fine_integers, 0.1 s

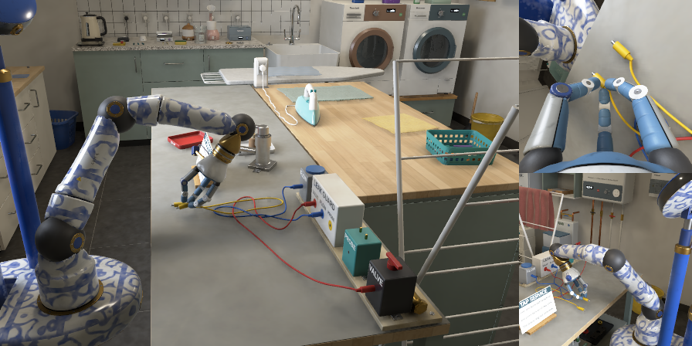R 375 143 41, -58 -9 -81, 80 13 -59, 8, tips 0 -17 147, 8 3 147, -9 3 147. Base. Camera 390 -1007 634, 14 90 -41, 99 -15 2
37509,14307,4123,-17190,-20246,6525,809,0,-1739,14658,847,256,14714,-928,342,14732,0,0,0

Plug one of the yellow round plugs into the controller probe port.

39119,12993,5621,-15260,-22561,6765,30,0,-1714,14614,-435,-85,14135,521,-118,14130,14,1,2
